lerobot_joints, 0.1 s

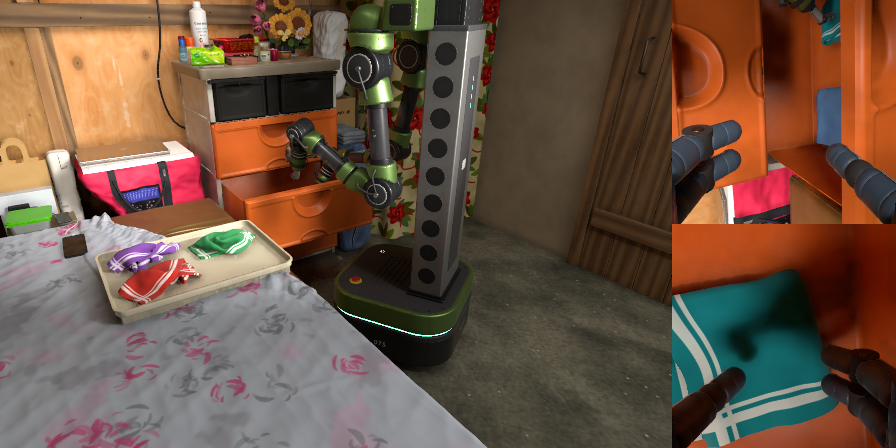R joints 14 6 75 32 -64 92, 538 -310 362, 12 -22 -97, -52 -85 13, 53, tips 0 -36 145, 12 34 146, -12 34 147. L joints -1 -15 138 16 -106 -37, 444 99 669, 63 -62 -46, -33 32 -89, 60, tips 0 39 146, 12 -38 146, -12 -38 147. Torso joints 309. Base. Camera -500 1521 1192, 43 -80 -41, -88 -47 0
{"right_j1.pos": 14.4, "right_j2.pos": 5.9, "right_j3.pos": 74.6, "right_j4.pos": 31.8, "right_j5.pos": -63.6, "right_j6.pos": 91.7, "right_grip.pos": 42, "right_thumb_x.pos": 0.0, "right_thumb_y.pos": -36.2, "right_thumb_z.pos": 145.5, "right_index_x.pos": 11.5, "right_index_y.pos": 34.0, "right_index_z.pos": 146.5, "right_middle_x.pos": -11.5, "right_middle_y.pos": 33.9, "right_middle_z.pos": 146.6, "left_j1.pos": -1.2, "left_j2.pos": -15.3, "left_j3.pos": 138.5, "left_j4.pos": 15.9, "left_j5.pos": -105.6, "left_j6.pos": -36.8, "left_grip.pos": 48, "left_thumb_x.pos": 0.0, "left_thumb_y.pos": 39.1, "left_thumb_z.pos": 145.7, "left_index_x.pos": 11.5, "left_index_y.pos": -38.2, "left_index_z.pos": 146.5, "left_middle_x.pos": -11.5, "left_middle_y.pos": -38.1, "left_middle_z.pos": 146.6, "t1.pos": 309.0, "forward.pos": 0.0, "left.pos": 0.0, "turn_left.pos": 0.0}

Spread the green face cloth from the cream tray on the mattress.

{"right_j1.pos": 14.7, "right_j2.pos": 5.5, "right_j3.pos": 75.7, "right_j4.pos": 32.4, "right_j5.pos": -64.2, "right_j6.pos": 91.5, "right_grip.pos": 40, "right_thumb_x.pos": 0.0, "right_thumb_y.pos": -34.8, "right_thumb_z.pos": 145.5, "right_index_x.pos": 11.5, "right_index_y.pos": 33.4, "right_index_z.pos": 146.8, "right_middle_x.pos": -11.5, "right_middle_y.pos": 32.9, "right_middle_z.pos": 146.6, "left_j1.pos": -1.2, "left_j2.pos": -15.3, "left_j3.pos": 138.5, "left_j4.pos": 15.9, "left_j5.pos": -105.6, "left_j6.pos": -36.8, "left_grip.pos": 48, "left_thumb_x.pos": 0.0, "left_thumb_y.pos": 39.3, "left_thumb_z.pos": 145.7, "left_index_x.pos": 11.5, "left_index_y.pos": -38.6, "left_index_z.pos": 146.4, "left_middle_x.pos": -11.5, "left_middle_y.pos": -38.3, "left_middle_z.pos": 146.9, "t1.pos": 309.0, "forward.pos": -0.1, "left.pos": 0.0, "turn_left.pos": 0.0}
